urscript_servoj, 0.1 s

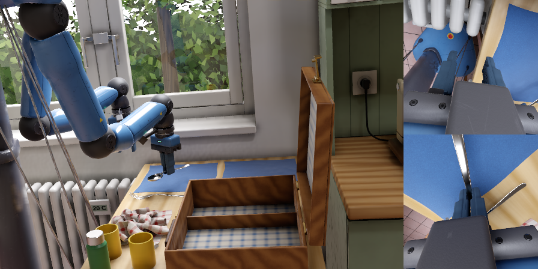R joints -45 12 88 0 -100 13, 385 93 64, 0 0 -100, 54 -84 0, 6. L joints 22 -22 130 0 -108 46, 276 295 102, 0 0 -100, 93 -38 0, 42. Torso joints 770. Base. Camera 104 -1522 659, 23 93 -28, 96 -27 -10
servoj([-0.7907, 0.2177, 1.5283, 0.0009, -1.7459, 0.2234]) # right
rq_move(237) # right
servoj([0.3854, -0.3872, 2.2670, -0.0002, -1.8771, 0.8000]) # left
rq_move(141) # left
set_torso([0.770])
set_base([0.000, 0.000, 0.0000])

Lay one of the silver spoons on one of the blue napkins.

servoj([-0.8198, 0.2671, 1.4561, 0.0009, -1.7232, 0.1042]) # right
rq_move(255) # right
set_base([0.000, 0.000, 0.0001])
